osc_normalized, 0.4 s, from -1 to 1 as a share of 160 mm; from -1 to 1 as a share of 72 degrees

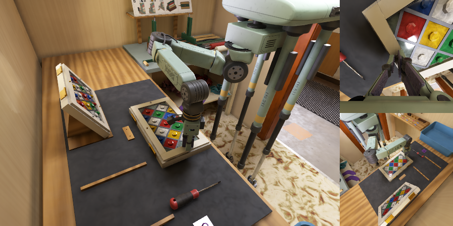R 573 178 66, 0 0 -100, -47 -88 0, 7. Base. Camera 887 592 622, -38 -69 -61, -89 46 3

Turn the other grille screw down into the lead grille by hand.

[0.023, 0.015, 0.000, -0.005, 0.003, -0.575, 0.62, 0.000, 0.000, 0.000]
